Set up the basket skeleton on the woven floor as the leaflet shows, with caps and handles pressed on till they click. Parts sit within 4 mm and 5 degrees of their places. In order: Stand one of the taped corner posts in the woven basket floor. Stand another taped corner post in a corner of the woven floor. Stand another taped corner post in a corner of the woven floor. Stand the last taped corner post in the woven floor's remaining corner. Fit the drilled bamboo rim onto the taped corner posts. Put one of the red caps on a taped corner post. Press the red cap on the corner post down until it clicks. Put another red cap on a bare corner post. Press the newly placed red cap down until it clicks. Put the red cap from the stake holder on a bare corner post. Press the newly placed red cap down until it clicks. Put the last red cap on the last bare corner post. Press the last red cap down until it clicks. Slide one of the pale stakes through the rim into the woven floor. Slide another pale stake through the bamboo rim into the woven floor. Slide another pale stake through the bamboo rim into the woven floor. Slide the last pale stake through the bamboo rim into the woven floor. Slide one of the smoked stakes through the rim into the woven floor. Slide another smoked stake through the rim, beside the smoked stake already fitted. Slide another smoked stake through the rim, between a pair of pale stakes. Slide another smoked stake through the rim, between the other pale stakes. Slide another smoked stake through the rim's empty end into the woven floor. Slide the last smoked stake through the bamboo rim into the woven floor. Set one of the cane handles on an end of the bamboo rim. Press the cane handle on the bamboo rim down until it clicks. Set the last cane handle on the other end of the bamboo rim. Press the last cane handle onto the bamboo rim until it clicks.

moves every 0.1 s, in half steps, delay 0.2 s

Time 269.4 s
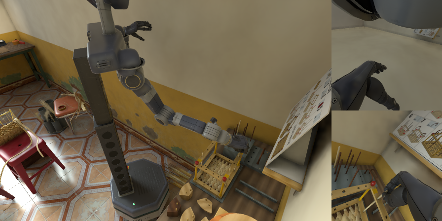C538 R587694412526596506596473503000t516543622i516560627m505551622r490540566l479539560e493668455 L465597587585545527448573544096t515512623i521394624m504394625r487393622l472396602e415667580

R499514498
R498518497
R496522498
R497514499
hold
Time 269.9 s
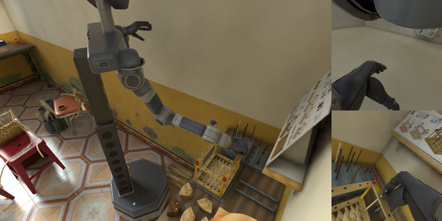C538 R586699412526596507596474503000t516543622i516560627m505551622r490540566l479539560e491669455 L465597587585545527448573544096t515512623i521394624m504394625r487393622l472396602e415667580

hold
hold
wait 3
Rt501498500i500501500
Rt501499499i500501500
Rt501499499i500499500
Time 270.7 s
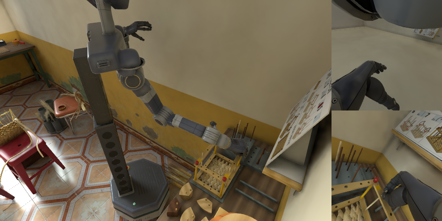C538 R586699412526596506596473503000t516543622i516561627m505551622r490540566l479539560e491669455 L465597587585545527448573544096t515512623i521394624m504394625r487393622l472396602e415667580

Rt500498500i500499500
Rt499495501i499500500
Ri500501500
Rt499495501
Rt499495501
